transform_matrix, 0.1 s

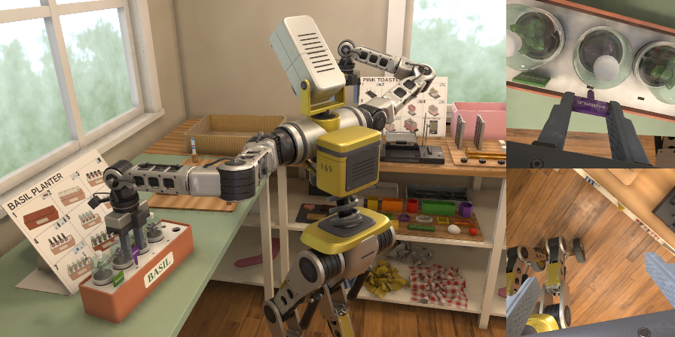R 281 -350 1116, 0 0 -100, 0 -100 0, 110. L 73 631 961, -1 0 -100, 49 -87 0, 35. Base. Camera -924 927 1583, 76 -52 -39, -58 -81 -6
right matrix: 1.000 0.000 0.001 0.281 0.000 -1.000 0.002 -0.350 0.001 -0.002 -1.000 1.116; gripper: 0.110
left matrix: 0.871 0.492 -0.005 0.073 0.492 -0.871 -0.001 0.631 -0.005 -0.001 -1.000 0.961; gripper: 0.035
base: 0.000 0.000 0.000

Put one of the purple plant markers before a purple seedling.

left matrix: 0.870 0.492 -0.005 0.072 0.492 -0.870 -0.002 0.632 -0.006 -0.001 -1.000 0.955; gripper: 0.024
